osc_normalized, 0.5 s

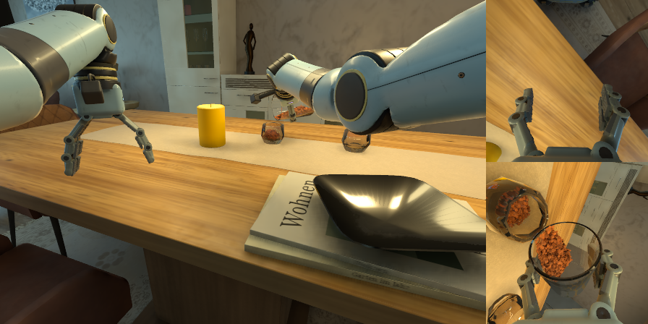R 844 -487 113, 68 -55 -48, 57 -2 82, 79. L 634 28 62, -11 0 -99, 0 100 0, 104. Camera 168 -36 232, 86 -36 -37, -39 -92 0

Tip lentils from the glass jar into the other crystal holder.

[0.000, -0.002, 0.004, -0.002, 0.004, 0.001, 0.10, 0.000, 0.000, 0.000, 0.000, 0.000, 0.000, -1.00]
